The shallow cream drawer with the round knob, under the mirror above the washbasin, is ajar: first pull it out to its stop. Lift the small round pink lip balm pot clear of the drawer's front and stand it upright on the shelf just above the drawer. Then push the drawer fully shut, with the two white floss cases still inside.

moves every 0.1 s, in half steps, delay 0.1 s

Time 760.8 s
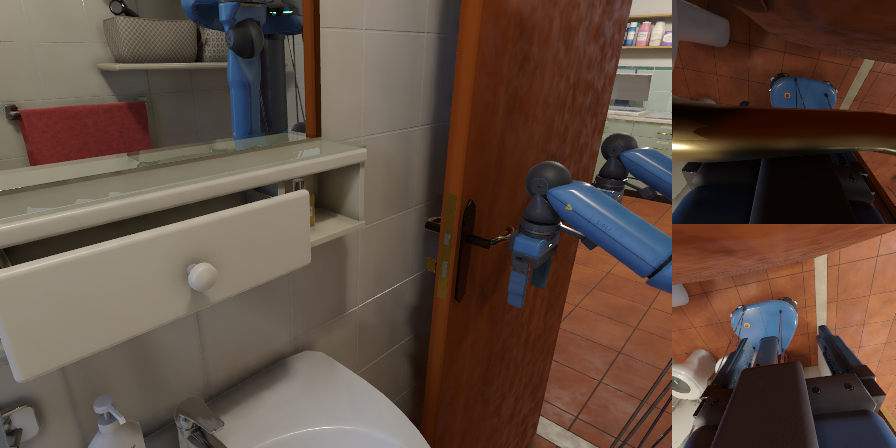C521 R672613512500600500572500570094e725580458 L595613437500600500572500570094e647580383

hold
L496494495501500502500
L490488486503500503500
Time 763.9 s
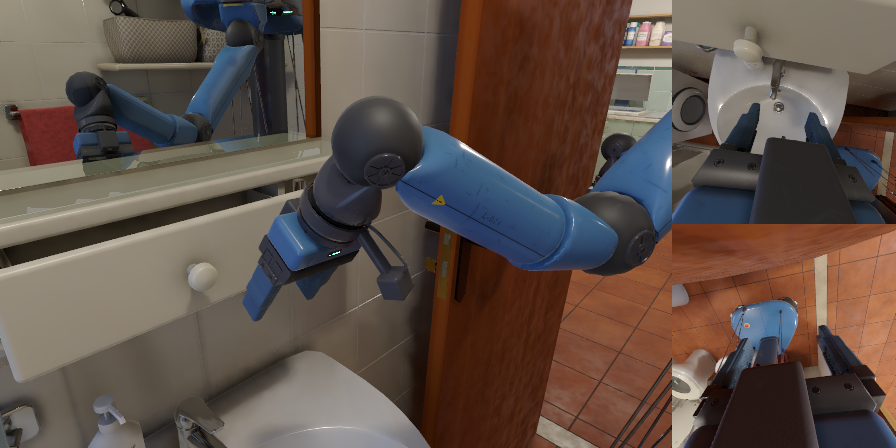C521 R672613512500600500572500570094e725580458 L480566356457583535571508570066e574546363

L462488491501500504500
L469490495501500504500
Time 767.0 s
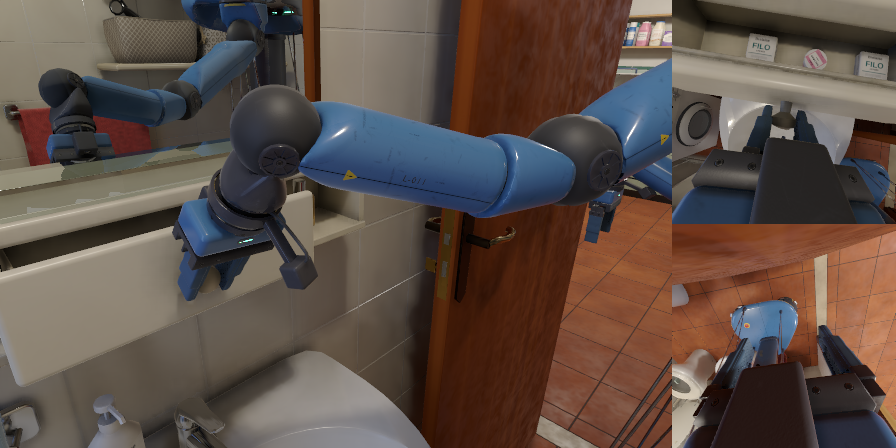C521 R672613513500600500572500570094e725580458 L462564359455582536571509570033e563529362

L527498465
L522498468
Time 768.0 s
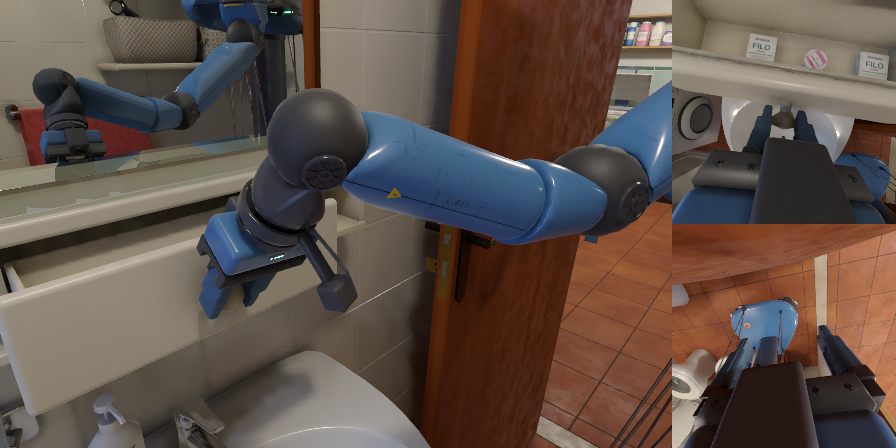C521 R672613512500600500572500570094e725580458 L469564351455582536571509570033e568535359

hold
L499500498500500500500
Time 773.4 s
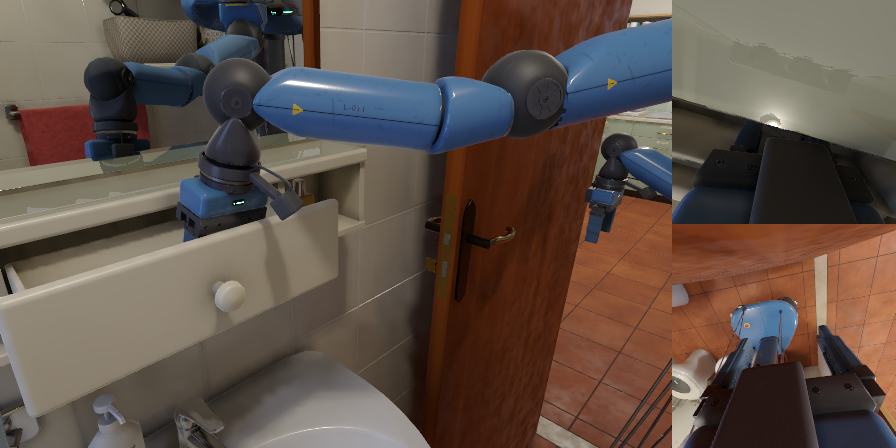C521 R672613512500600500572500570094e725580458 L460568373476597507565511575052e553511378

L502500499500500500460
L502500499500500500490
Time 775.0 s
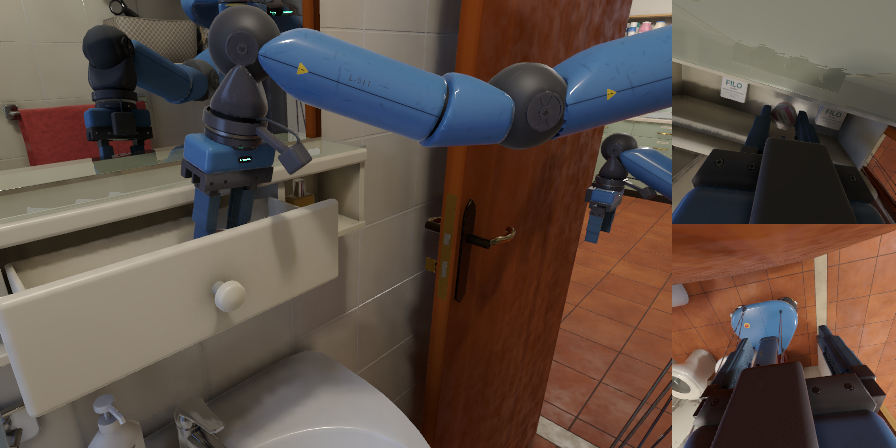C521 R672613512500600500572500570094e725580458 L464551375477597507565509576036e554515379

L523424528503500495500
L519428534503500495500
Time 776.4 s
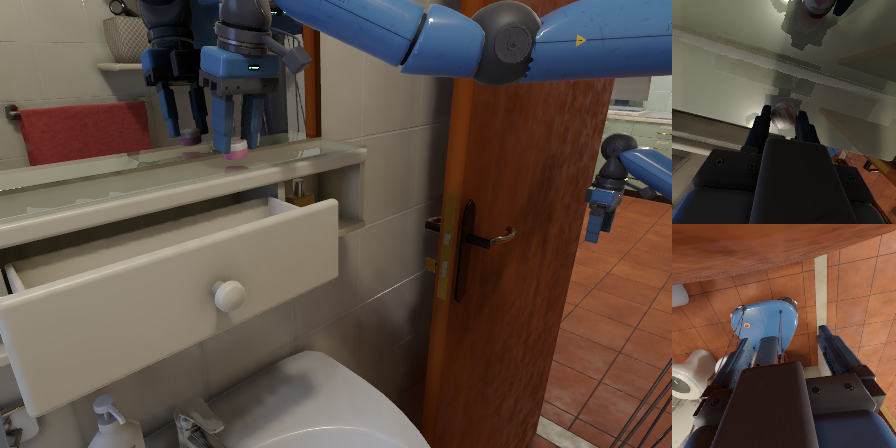C521 R672613512500600500572500570094e725580458 L463533404482597514565502576036e550498393

L500508500
L502504499
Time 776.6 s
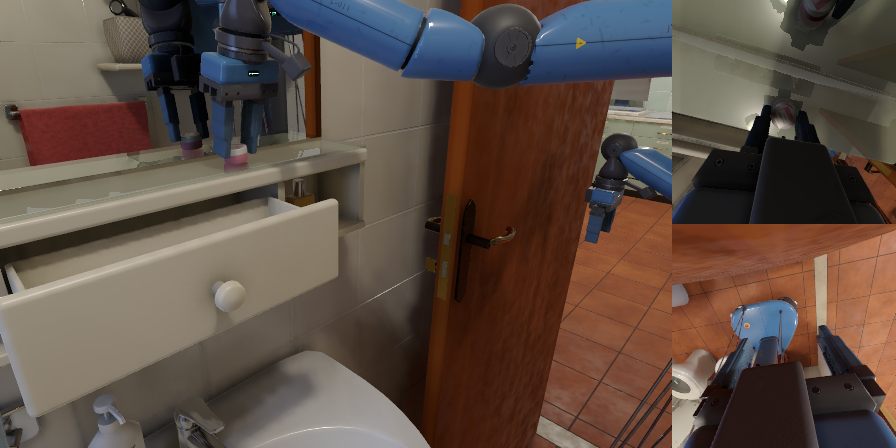C521 R672613512500600500572500570094e725580458 L462534404481597514565502576036e550499393

hold
hold
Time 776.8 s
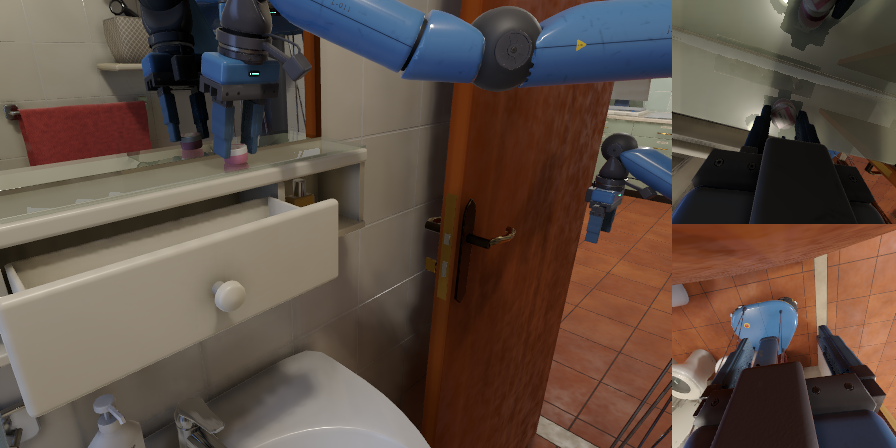C521 R672613512500600500572500570094e725580458 L463534404481597514565502576036e550499393

L500504500499500498520
hold
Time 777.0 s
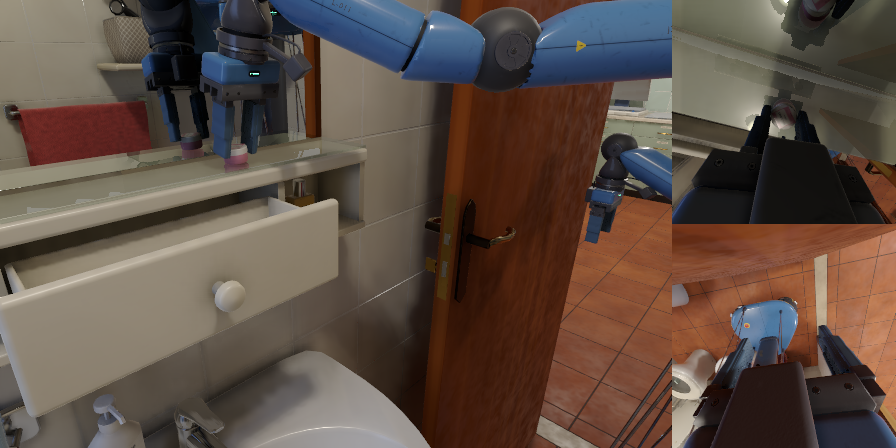C521 R672613512500600500572500570094e725580458 L463534404481597513565502576036e550500393

hold
hold
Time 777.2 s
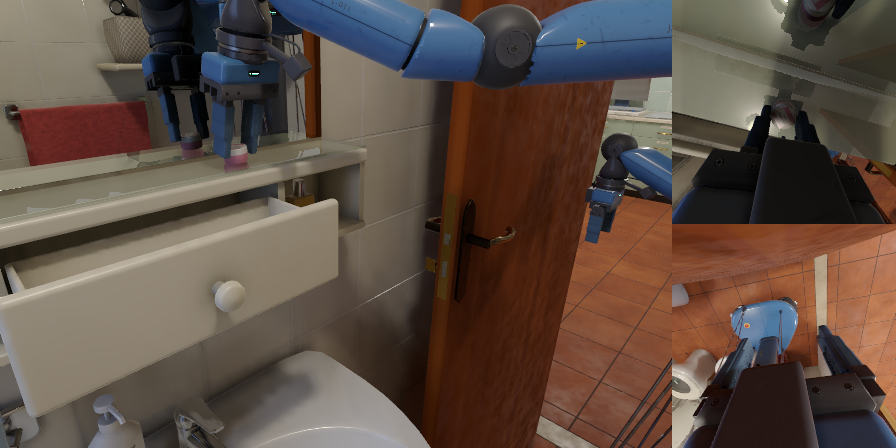C521 R672613512500600500572500570094e725580458 L463534404481597513565502576042e550499393

hold
hold
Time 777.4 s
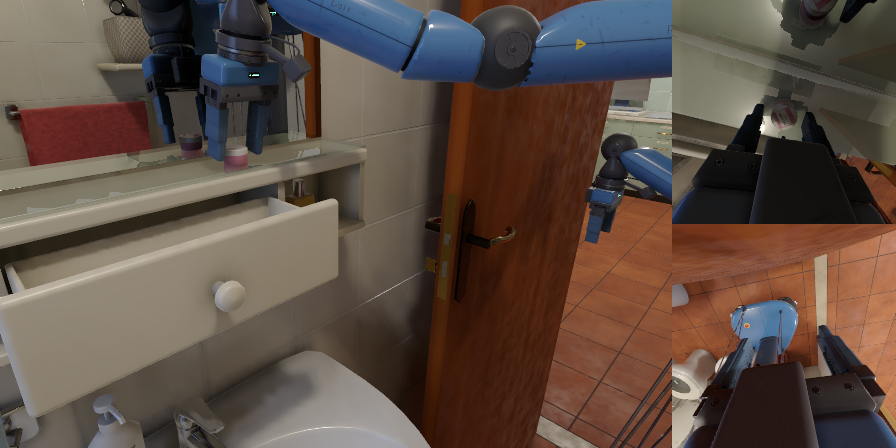C521 R672613512500600500572500570094e725580458 L462535404482597513565502576056e550499393

L502496499
L509486495
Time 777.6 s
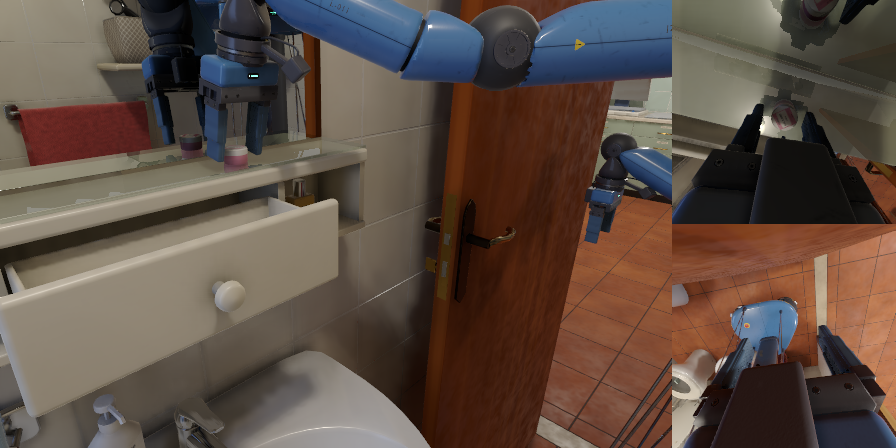C521 R672613512500600500572500570094e725580458 L462535404482597513565502576056e550499393

L513476488502500501500
L519470480506502505500
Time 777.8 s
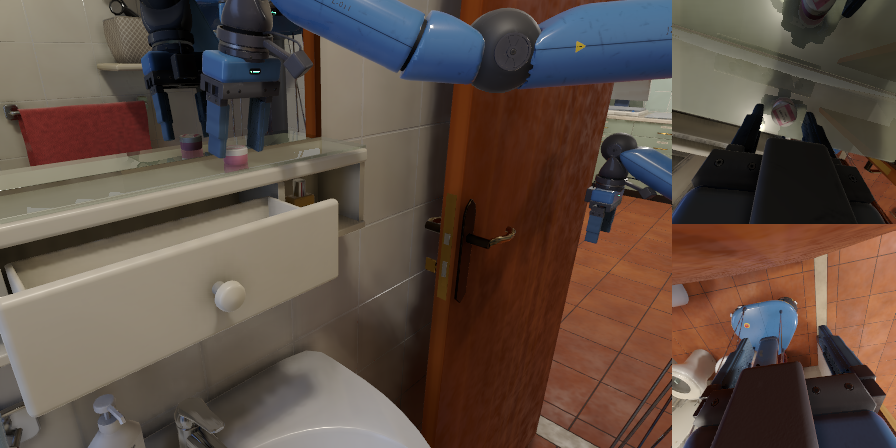C521 R672613512500600500572500570094e725580458 L464532403481597514565502576056e550501392

L522466470506504506500
L522478464507504508500
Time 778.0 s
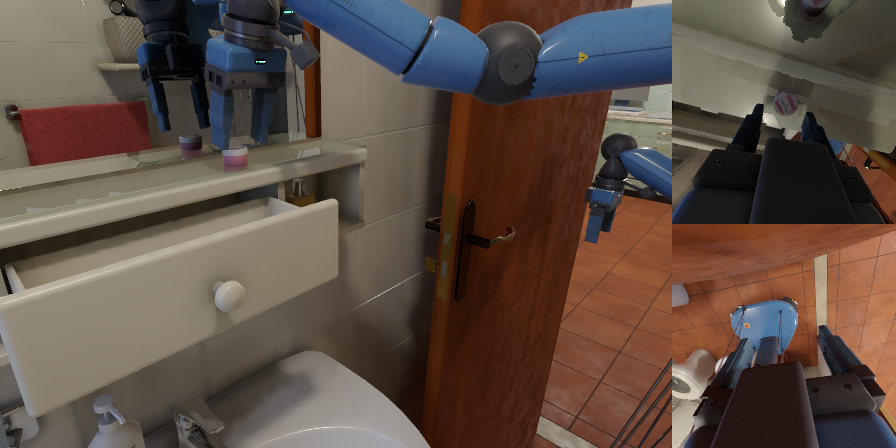C521 R672613512500600500572500570094e725580458 L466529401479597516566502575056e551503391

L523494459507504510500
L526514448510504512500
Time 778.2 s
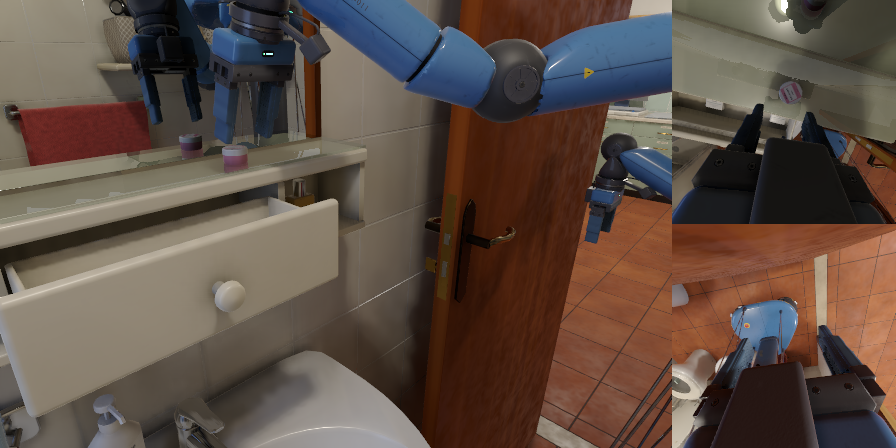C521 R672613512500600500572500570094e725580458 L469527396475595520567502574056e552512386

L527528437510504512500
L532536427510504514500
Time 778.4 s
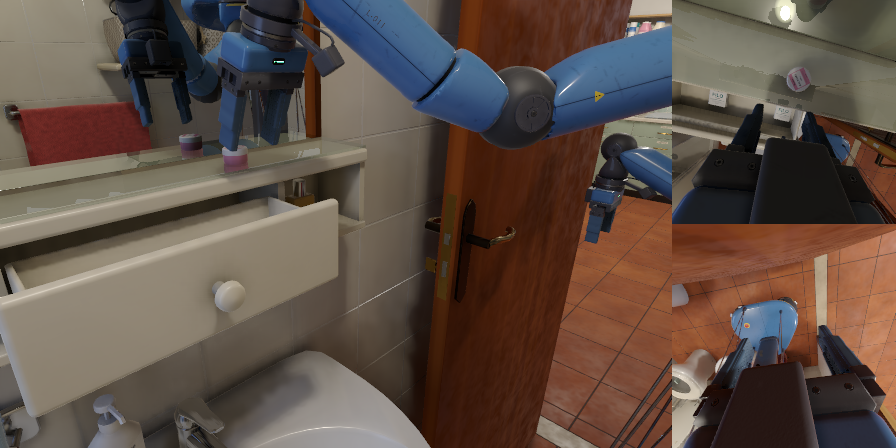C521 R672613512500600500572500570094e725580458 L471529391472593523568503574056e554516384

L536538420512504517500
L539538417512504517500
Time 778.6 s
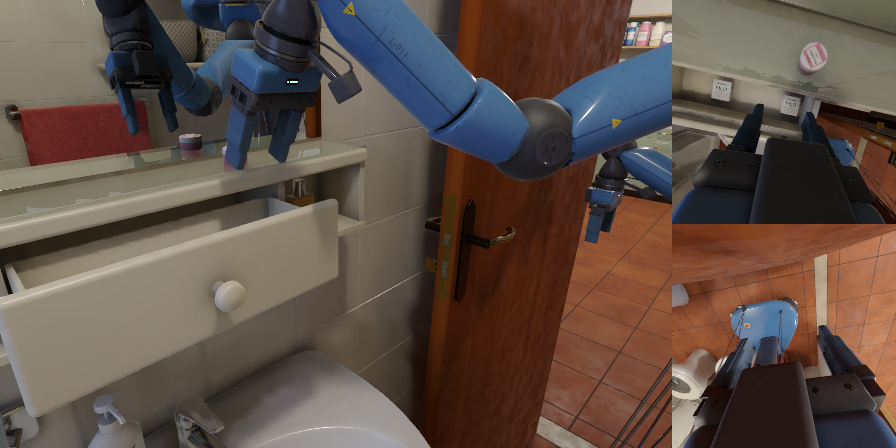C521 R672613512500600500572500570094e725580458 L476535380465589528569504572056e560529375

L540538421511506515500
L535538431511506515500
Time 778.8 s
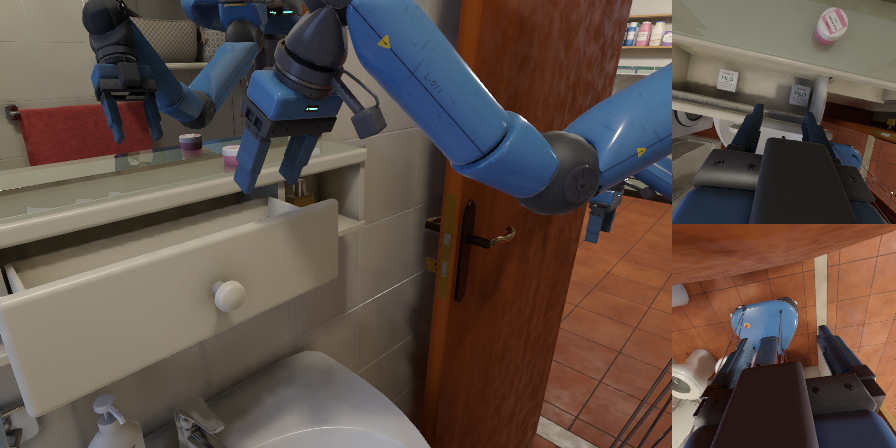C521 R672613512500600500572500570094e725580458 L479538373461587531569505572056e563533372

L528540441510504514500
L514544458510502512500
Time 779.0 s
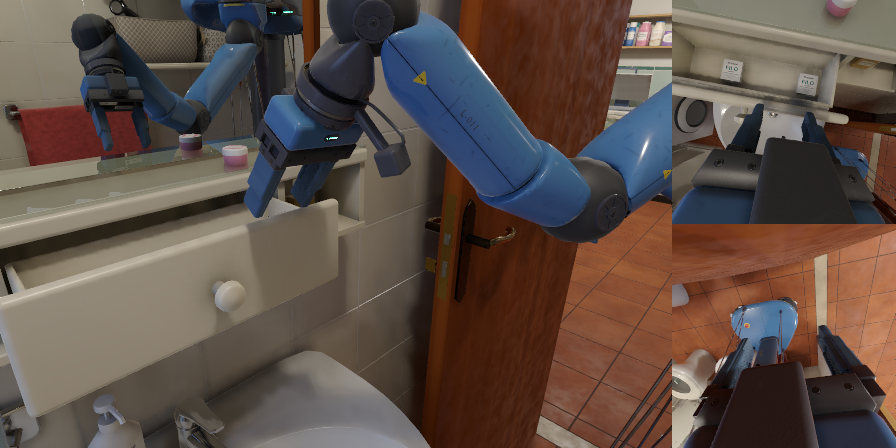C521 R672613512500600500572500570094e725580458 L484543364456582537571507570056e570542364

L502546472507502510500
L494544487505502509500
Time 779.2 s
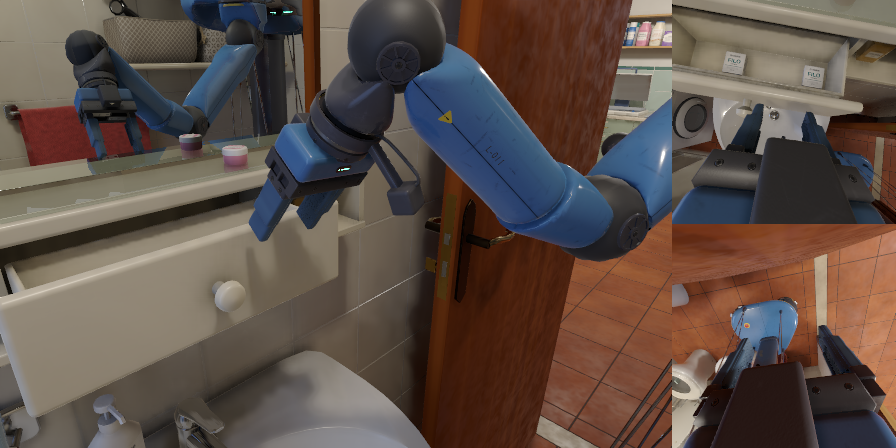C521 R672613512500600500572500570094e725580458 L484547362453579539571507570056e572544363

L487538500504500507500
L482524510
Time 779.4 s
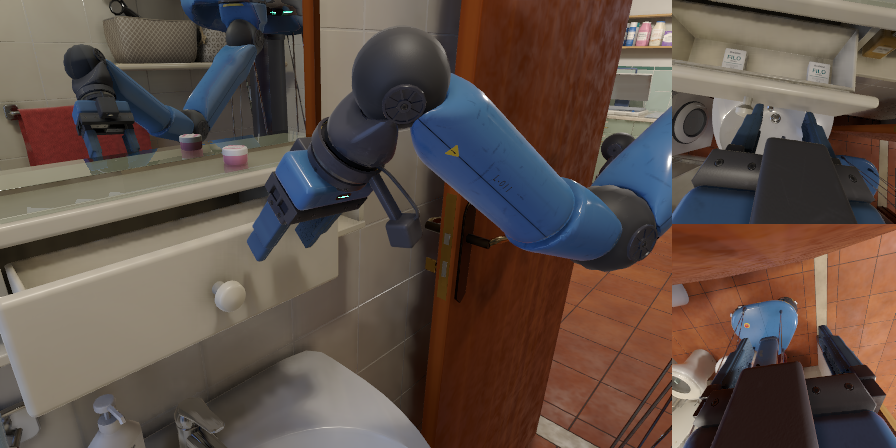C521 R672613512500600500572500570094e725580458 L483553361451577541571508570056e576547363

L478512517501500502500
L476502524
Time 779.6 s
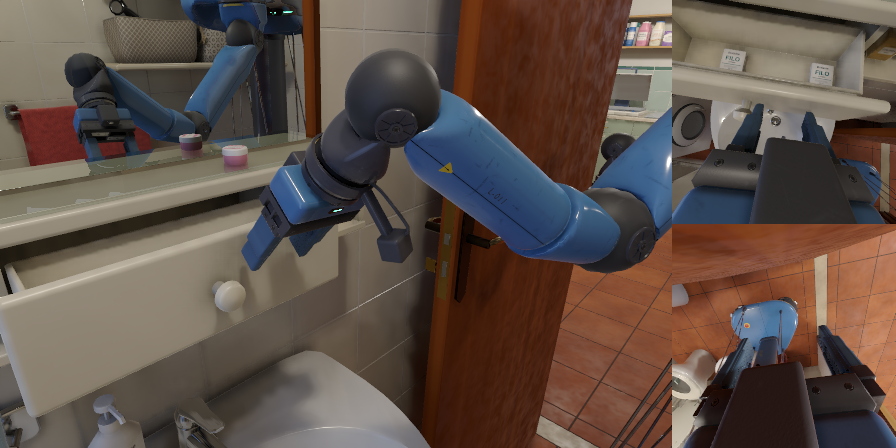C521 R672613512500600500572500570094e725580458 L480554363450576541571509570056e575547364

L475500527
L469498535
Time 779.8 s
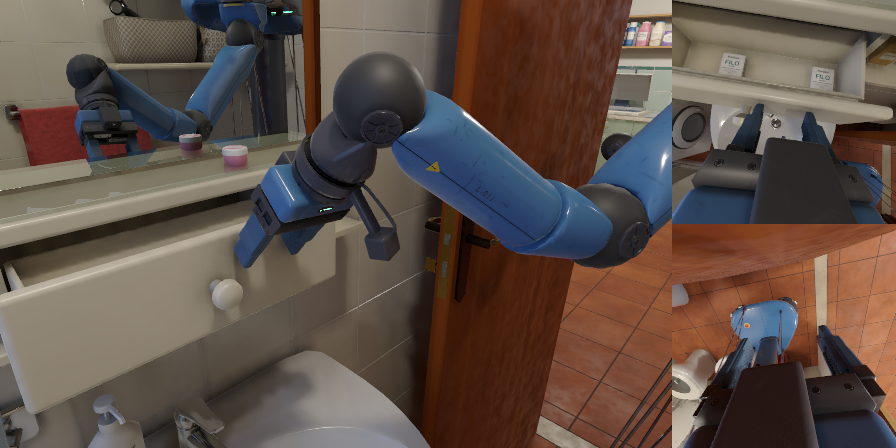C521 R672613512500600500572500570094e725580458 L478554365450576541571509570056e574546364

L462498539
L459498542
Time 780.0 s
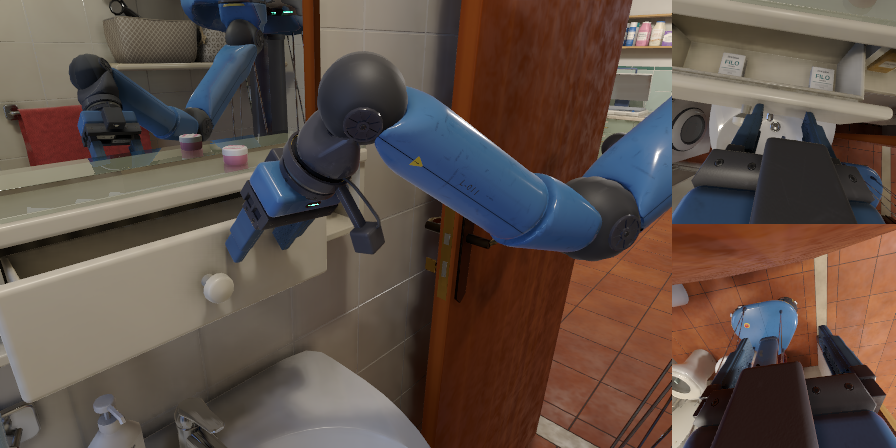C521 R672613512500600500572500570094e725580458 L475554368450576541571509570056e572545366

L460500541
L467500535
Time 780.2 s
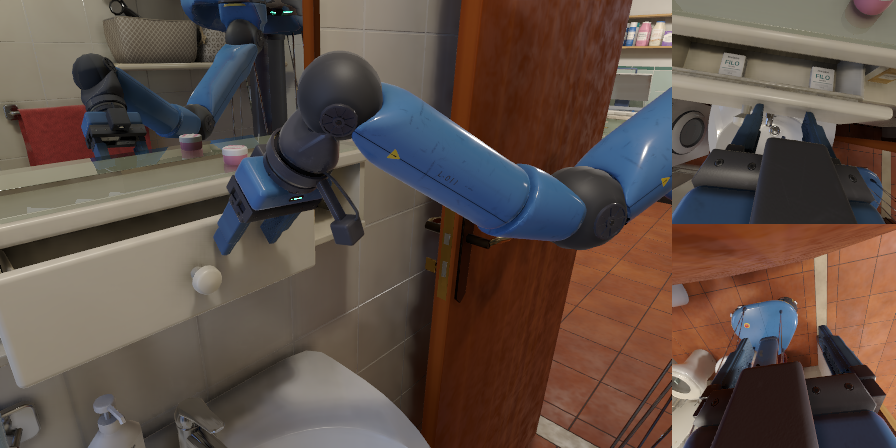C521 R672613512500600500572500570094e725580458 L469554374450576541571509570056e569541369

L475500527
L486498515
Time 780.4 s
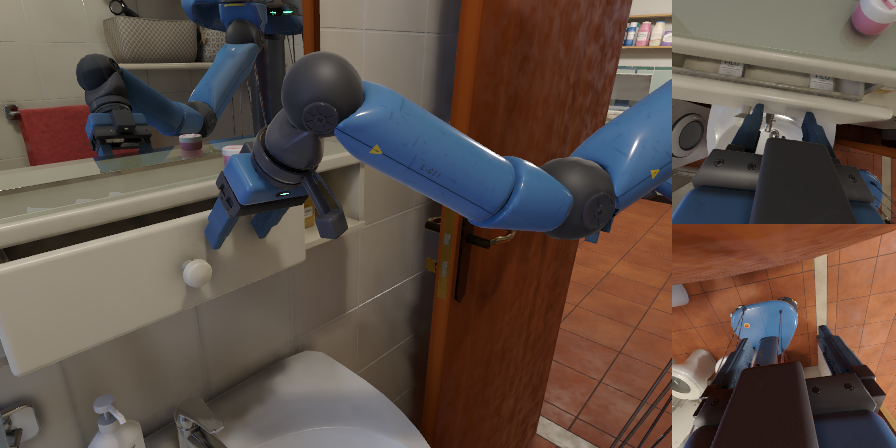C521 R672613512500600500572500570094e725580458 L466554377450576541571509570056e568540370

L492498509
hold
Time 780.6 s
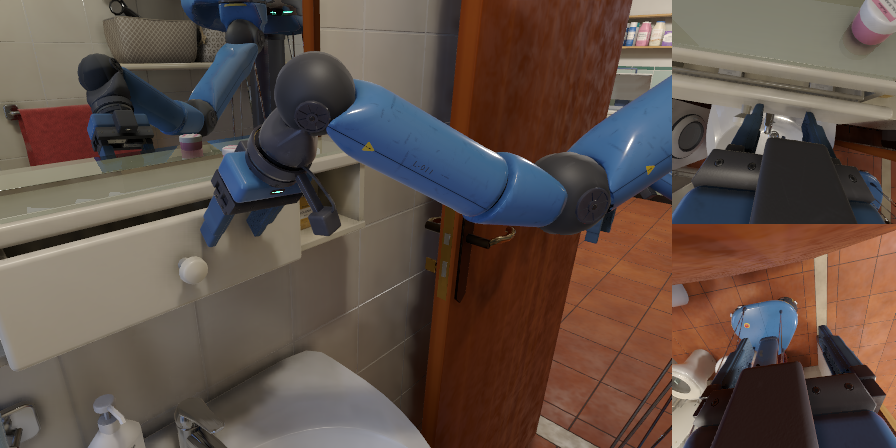C521 R672613512500600500572500570094e725580458 L465554378450576541571509570056e567539371

L497498503
hold
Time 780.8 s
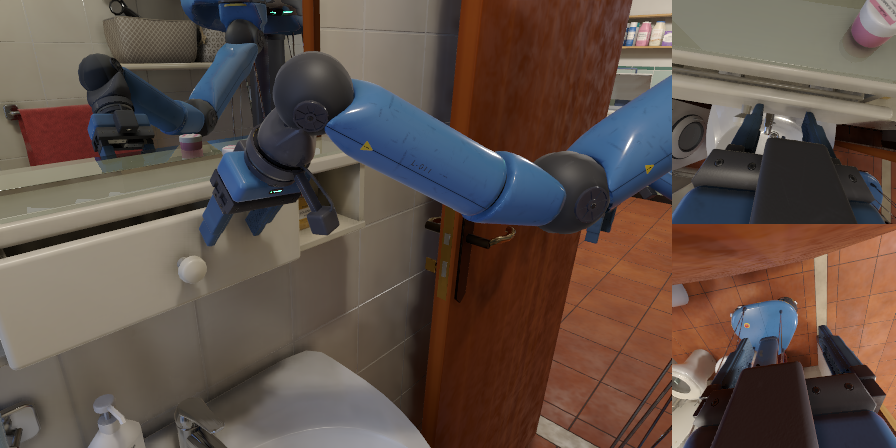C521 R672613512500600500572500570094e725580458 L465554378450576541571509570056e566539371

L499500502
L499500502
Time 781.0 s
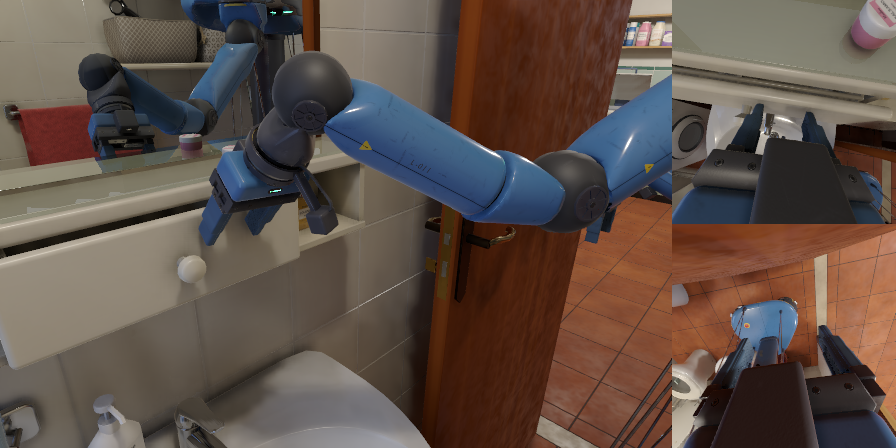C521 R672613512500600500572500570094e725580458 L465554379450576541571509570056e566538371

L497500503
hold
